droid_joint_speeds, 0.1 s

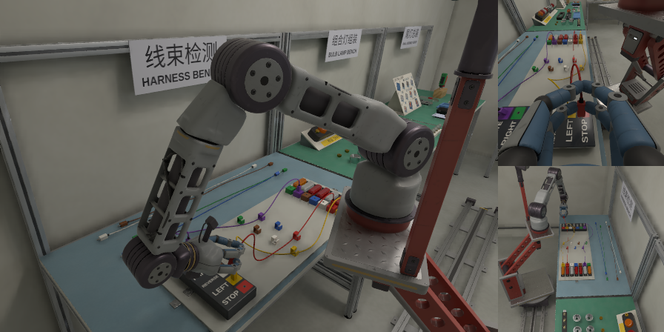R joints -48 60 96 -19 85 -99, 489 222 983, -31 -83 -47, -94 35 0, 0, tips 19 -2 145, 18 6 147, -18 11 145, -18 -11 146. Torso joints 566. Base. Camera 236 792 1527, 32 -84 -44, -93 -38 3

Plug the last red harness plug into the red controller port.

[-0.02, 0.74, -0.51, -0.12, 0.66, 0.06, 1.00, 0.000, 0.000, 0.000, 0.000, 0.000, 0.000, 0.000, 0.000, 0.000, 0.000, 0.000, 0.000, 0.000, 0.000, 0.000, 0.00]
